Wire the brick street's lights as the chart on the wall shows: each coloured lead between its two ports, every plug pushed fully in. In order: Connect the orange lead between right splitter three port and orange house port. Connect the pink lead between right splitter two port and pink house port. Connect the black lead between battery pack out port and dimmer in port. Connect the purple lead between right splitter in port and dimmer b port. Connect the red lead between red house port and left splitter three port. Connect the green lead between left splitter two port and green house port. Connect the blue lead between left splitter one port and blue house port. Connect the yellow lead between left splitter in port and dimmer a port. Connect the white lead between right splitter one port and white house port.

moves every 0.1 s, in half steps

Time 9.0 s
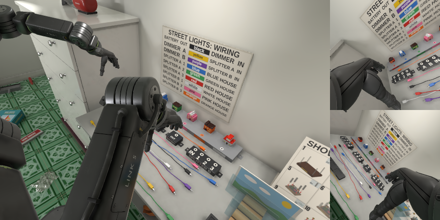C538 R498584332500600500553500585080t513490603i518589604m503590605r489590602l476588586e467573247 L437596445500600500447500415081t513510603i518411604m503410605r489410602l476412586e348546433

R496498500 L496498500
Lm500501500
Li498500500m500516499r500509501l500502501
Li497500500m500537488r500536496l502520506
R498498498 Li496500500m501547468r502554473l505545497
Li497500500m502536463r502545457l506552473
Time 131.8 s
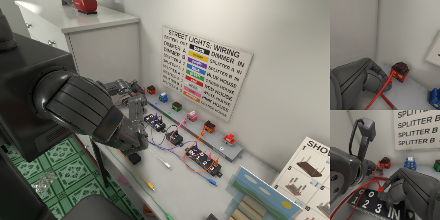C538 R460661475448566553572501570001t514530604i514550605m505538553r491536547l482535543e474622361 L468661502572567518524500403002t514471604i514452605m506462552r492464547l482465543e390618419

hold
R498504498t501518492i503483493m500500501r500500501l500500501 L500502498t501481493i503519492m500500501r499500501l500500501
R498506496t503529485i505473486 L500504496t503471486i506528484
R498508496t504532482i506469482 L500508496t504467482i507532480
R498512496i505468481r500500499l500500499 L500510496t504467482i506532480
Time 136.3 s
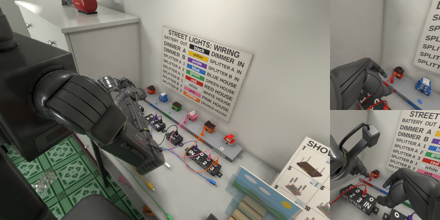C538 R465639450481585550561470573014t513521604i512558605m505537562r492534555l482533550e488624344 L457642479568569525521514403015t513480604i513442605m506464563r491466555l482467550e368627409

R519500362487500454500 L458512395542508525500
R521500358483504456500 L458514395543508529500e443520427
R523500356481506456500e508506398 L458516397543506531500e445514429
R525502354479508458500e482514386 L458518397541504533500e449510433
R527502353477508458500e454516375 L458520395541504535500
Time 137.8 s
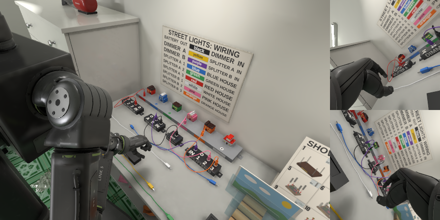C538 R486647364548588494557475579014t513521604i512558605m505537562r492534555l482533550e458616275 L432656422513575565476566429015t513480604i513442605m506464563r491466555l482467550e346629369

R545546361458524487500e415434440 L467528429501500548500
R549548363456524489500 L469526437499500548500
R552550371456524493500e463458469 L473526444495502550500e503490450
R554550379458522497500e466470481 L479524452491504550500e507488446
R552548391464520499500 L483522460487504550500e511490452
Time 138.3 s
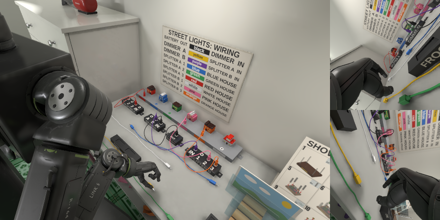C538 R496656338549579463567493574014t513521604i512558605m505537562r492534555l482533550e447605265 L426661410488577563455552428015t513480604i513442605m506464563r491466555l482467550e345627359

R550544403472516499500 L485520470485506550500
R546540417482510500500 L492518478483508550500e521494464
R543536429 L496516488479510548500e529492453
R539530443 L500512494477512546500e535492455
R533524455 L502510498477512544500
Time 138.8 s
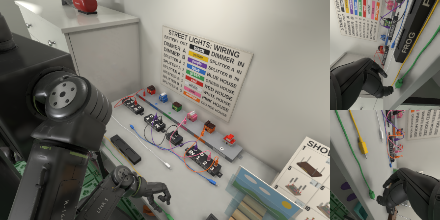C538 R505663322546575453571500570014t513521604i512558605m505537562r492534555l482533550e448600261 L424665406466576555438525426015t513480604i513442605m506464563r491466555l482467550e350625350

R527520465 L502508500477514542500
R522514476 L502508502479514536500
R512510486 L502506504482510526500
R506506494 L500504504488506518500
L500502502
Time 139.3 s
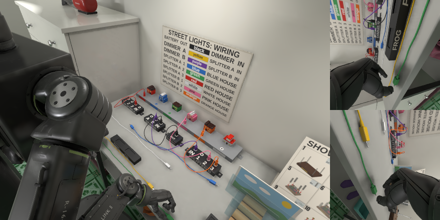C538 R508666318546575453571500570014t513521604i512558605m505537562r492534555l482533550e450598259 L424666405453574548430502429015t513480604i513442605m506464563r491466555l482467550e355626348

L500500502496502504500
hold
hold
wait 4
R500500504 L498502504
hold
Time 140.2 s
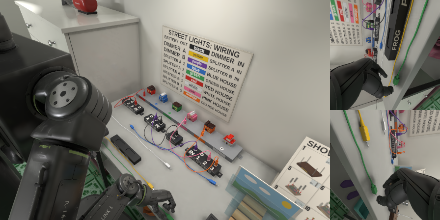C538 R508666318546575452571500570014t513521604i512558605m505537562r492534555l482533550e450598259 L424666406453574548429500430015t513480604i513442605m506464563r491466555l482467550e356626348

hold
L500502502
R498500502
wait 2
R500504504 L498504502
R500508504500500498500 L498508502
R500516504 L498514502500502500500
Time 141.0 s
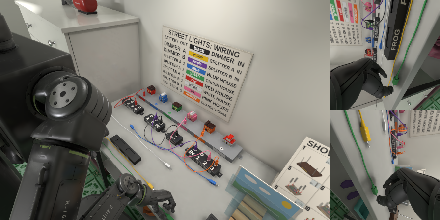C538 R508667319546575452571500570014t513521604i512558605m505537562r492534555l482533550e450599260 L424667406453574548429500430015t513480604i513442605m506464563r491466555l482467550e356626348

R500520504 L498520502
R500522502 L498522502
R500522502t499502500i500497500 L500522502t500497500i500502500
R500518502t500504500i501495500 L500518502t500495500i500505500
R500514502i501494500 L500514502t500495500
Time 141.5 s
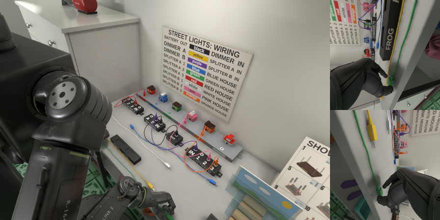C538 R509671319547574452571500570011t513522604i513556605m505537562r492534555l482533550e450601261 L424671406453574548428500430012t513478604i513443605m506464563r491466555l482467550e356626349

Rt500504500i501494500 Lt500496500i500505500
Ri500495500 Lt500496500i500505500
Rt499503500i500495500m500499501 Lt500496500i500505500
Rt500503500i500494500 Lt500496500i501505500
Rt500504501i501494500 Lt500495500i501505500
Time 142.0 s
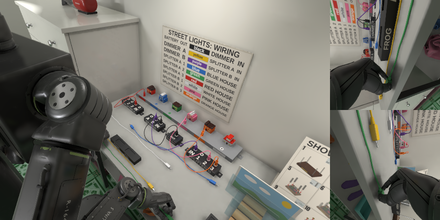C538 R509672319547574453571500570003t512526604i513549606m505536562r492534555l482533550e450601262 L424672406453574548428500430003t513472605i513450606m506464563r491466555l482467550e356626349

Rt501503499i501495498 Lt500497499i501504499m500500499
Rt501508497i502492496m500500498r500500498l501500498 Lt501492497i501508497m500500498r500500498l500500498
Rt502510496i502490495m500500497 Lt501490496i502511495m500500497
Rr500500497 Lm500500497r500500497l501500498
Rt501511497i501489497m500500497l500500498 Lt501489497m500500497l501499498
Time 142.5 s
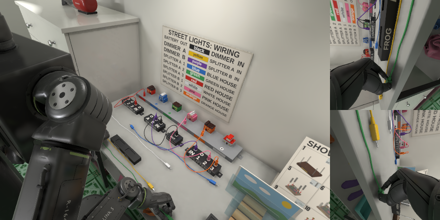C538 R509672319547574452571500570002t513527604i514547605m505536560r492534553l483533548e450601262 L424672406453574548428500430002t513471604i514452605m506463560r491466553l482467548e356626349

Rm500500497r500500498 Li501510497m500500497r500500498
Rr500500498l500500498 L500498500r500500498l500500498
R498484502500500498500i502489496m500500497r500500498l501501498 L500484502m500500497r500500498l500500498
R498468502504500496500 L500468502
R492446506516500492500m500500497r500500498l500500498e488468480 L500448502502500496500i502511496m500500497r500500498l500500498
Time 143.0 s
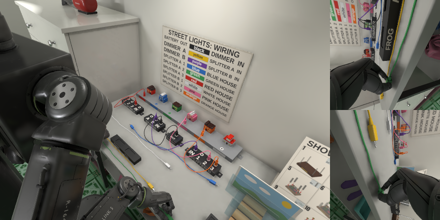C538 R508670319547574453571499570002t513527604i514547606m505536556r492534550l483534545e449600261 L424670406453574548428500430002t513471604i513451606m506463556r492466550l482466545e356626349

R488432512528500485500 L500434504504502490500
R482426524538498481500 L500426506506502480500
R481426538546498481500m500501498r500501498l500501499 L498424510507504470500m500499499r500499499l500499499
R479426556550496483500 L498424516507504462500
R479428572550494485500e468490503 L498426522507506458500
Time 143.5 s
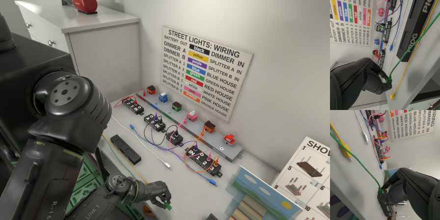C538 R506656325555578472570475567002t513527604i514547606m505537553r492534548l482534544e442593258 L424656407465578551428513432002t513471605i514451605m506462553r492466548l482466544e351625348

R480434592552492489500 L498430526505506454500e446494527
R482440608552492493500 L501434532503506452500t502489496m500500499r500499499l500499499e443498545
R484450624552490497500r499501499l500501499 L503442538501506452500e447500553
R488456636550490501500 L505448544497508452500
R495466644548488505500 L505460550495508454500
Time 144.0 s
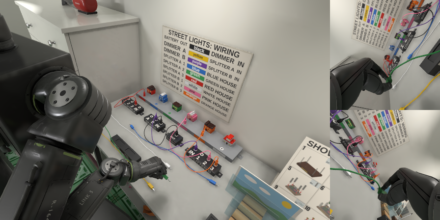C538 R502645346560580502565450558002t513527604i514547606m505538553r491535547l482535543e439600263 L425644413493584554433536435002t513471604i514451605m506462553r492465547l481465543e340624355

R501476648548488509500e541592567 L507468554491508454500
R505486650546488513500e565594573 L509478560489506456500
R507492650544488515500e568590583 L513484564485506458500
R507496650542488519500e558584593 L517490568481504460500
R507498650540486523500 L519494574479504460500
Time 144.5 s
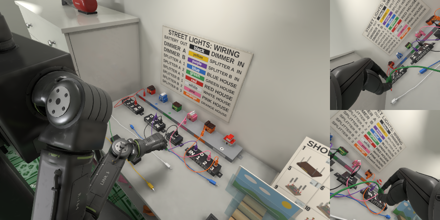C538 R503642376552580531566440545002t512527604i514547606m505538553r491535547l482535542e448618278 L428639425521586546443549434002t513471604i514451605m506462552r492465547l481465543e335624367

R507498650539486527500e550568607 L523496578477502462500
R507498652537486529500e572560609 L528498582475502462500
R507500652533488533500e574550615 L532500585473502464500
R509500650531488535500e572540619 L538500591469500467500
R509500650527488540500e580528621 L542498595467500469500
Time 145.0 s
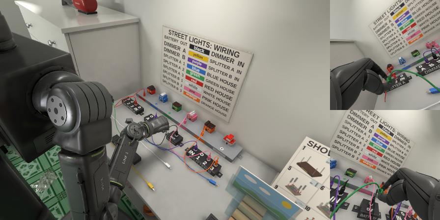C538 R503642404535578552573443537002t512527604i514547606m505538553r491535547l482535542e460630300 L434639439541585533454550427002t513471604i514451605m506462552r492465547l481465543e336626382

R511498650525490542500e576520625 L546498599465498471500
R515498650523490544500e584508626 L550496605463496471500
R521500646519492546500e582496627 L554498609461494473500
R529500637517492550500t503511497r500501500e576486623 L552498609460492475500
R534500625513494552500e566478615 L550498607458490477500
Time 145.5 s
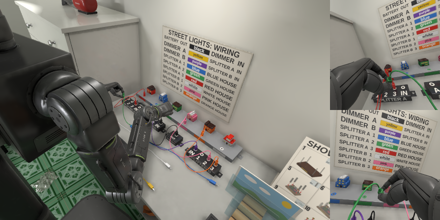C538 R505643434509575565585460534002t512527604i514547606m505538553r491535547l482535542e475632325 L444639459558581513465539415002t513471604i514451605m506462552r492465547l481465543e345626401

R536502609511496552500e572468601 L542496599456488479500
R536506593507498552500e570464589 L536496591456488479500
R537516573505498548500 L528500582454486481500
R539526557503500544500 L519506572456486483500
R535540539501500532500 L509524560462486487500
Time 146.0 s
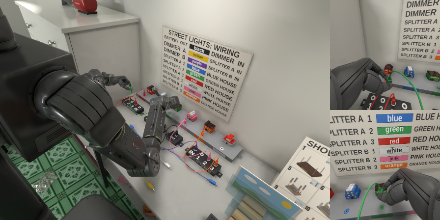C538 R511645455481569570593491535002t514527604i514547606m505538553r491536547l482535542e486626342 L453640479570571493477512403002t513471604i514451605m506462552r492465547l481465543e356623416

R529554527500500520500 L499544548470488491500
R518560514 L493572534
R508558506 L488590524490496498500
R502544500 L488582512
R500528498 L490558506
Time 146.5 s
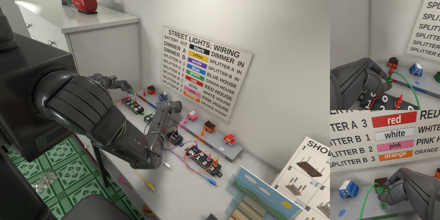C538 R515656459475567570594499535002t514527604i514547606m505538553r491536547l482535542e487624347 L452652486573567486482500402002t513471604i514451605m506462552r492465547l481465543e359622419

L494532500
hold
Rt500511497
R500500498
hold
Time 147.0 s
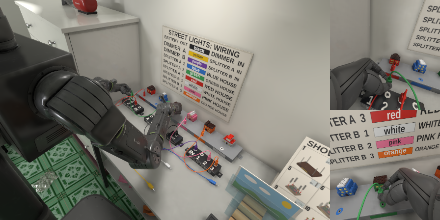C538 R515658459475567570594499535002t513527604i514547606m505538553r491536547l482535542e486624347 L451657486573567486482499402002t513471604i514451605m506462552r492465547l481465543e360622418

R500498498500500502500
hold
hold
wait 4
R500498496 L500496496
hold
